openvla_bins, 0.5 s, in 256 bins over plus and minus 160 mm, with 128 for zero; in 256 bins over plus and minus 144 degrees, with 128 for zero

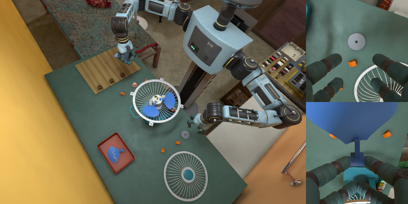R -150 -244 895, 5 59 80, 80 -50 32, 11, tips 19 -13 130, 19 14 130, -19 5 127, -19 -5 127. L 239 139 836, -11 44 89, 81 56 -18, 39, tips 19 28 132, 19 -27 131, -19 -27 131, -19 27 131. Base. Camera 971, 11 -43 -89

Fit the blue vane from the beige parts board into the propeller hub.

185 189 89 131 127 131 0 128 128 128 128 128 128 128 128 128 128 128 128 126 159 194 128 128 128 89 128 128 128 128 128 128 128 128 128 128 128 128 128 128 128
